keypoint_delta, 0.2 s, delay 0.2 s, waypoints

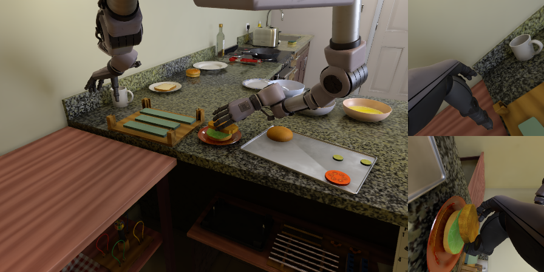R 73 466 975, -63 64 45, -64 -10 -76, 65, tips 15 7 124, 24 89 125, 5 84 125, -14 81 122, -35 81 109. L -405 367 1066, -21 97 8, 84 22 -49, 96, tips 15 12 123, 26 -105 124, 5 -106 125, -16 -106 122, -40 -102 103. Base. Camera 530, 0 47 88, 100 1 0

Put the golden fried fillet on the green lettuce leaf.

R487517510497499496503499503t500499501i500500501m500506501r500508500l499506499 L500500500502500499502502500 B501500500
